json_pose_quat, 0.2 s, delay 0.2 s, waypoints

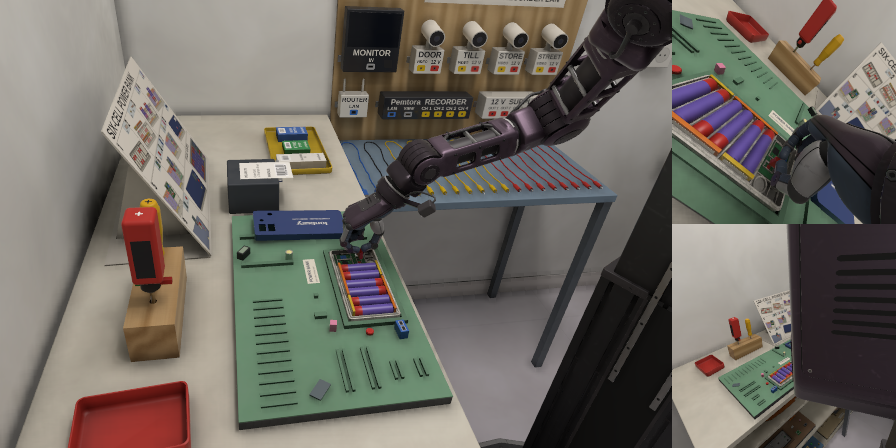R 249 -441 48, 0 0 -100, 89 -46 0, 0, tips 15 31 90, 16 45 92, 6 37 54, -8 35 49, -18 35 44. Base. Camera 778 101 603, -55 -63 -55, -78 62 7
{"arm": {"position": [0.249, -0.441, 0.048], "rotation": [0.001, 0.855, 0.518, -0.001], "gripper": 0.000, "thumb": [0.015, 0.031, 0.090], "index": [0.016, 0.045, 0.092], "middle": [0.006, 0.037, 0.054], "ring": [-0.008, 0.035, 0.049], "little": [-0.018, 0.035, 0.044]}, "base": [0.000, 0.000, 0.000]}

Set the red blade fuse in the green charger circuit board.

{"arm": {"position": [0.249, -0.441, 0.044], "rotation": [0.010, 0.868, 0.496, 0.014], "thumb": [0.016, 0.035, 0.088], "index": [0.017, 0.041, 0.089], "ring": [-0.008, 0.034, 0.049]}, "base": [0.000, -0.001, 0.000]}
